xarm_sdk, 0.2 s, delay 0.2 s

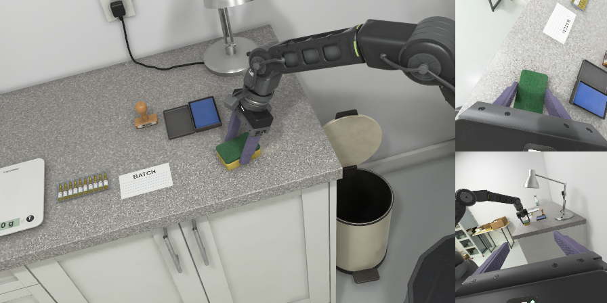R 347 -293 1093, 60 78 -19, 78 -62 -7, 110. L 700 277 937, 28 27 -92, 84 -53 10, 65. Camera 142 944 1876, 45 -51 -73, -84 -53 -15
right.set_servo_cartesian([347.1, -292.7, 1093.0, -159.6, -78.6, 31.8])
right.set_gripper_position(850)
left.set_servo_cartesian([699.8, 276.6, 937.1, 173.6, -21.7, 60.5])
left.set_gripper_position(499)

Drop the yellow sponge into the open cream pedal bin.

right.set_servo_cartesian([346.7, -292.9, 1093.0, -159.9, -78.6, 32.2])
left.set_servo_cartesian([699.5, 276.3, 937.6, 173.5, -21.7, 60.5])
left.set_gripper_position(331)
